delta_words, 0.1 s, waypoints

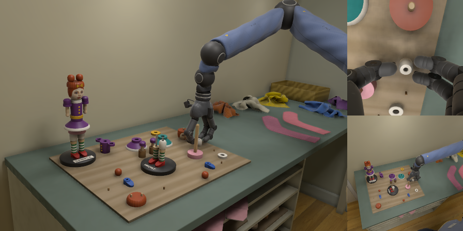R 130 463 1154, 0 100 0, 69 0 72, 26, tips 0 -25 159, 15 24 160, -15 24 160. Camera 488, 2 30 95, 100 -6 0

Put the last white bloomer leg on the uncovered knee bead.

R down 7 tipaway 0t500499500i500500500m500500500
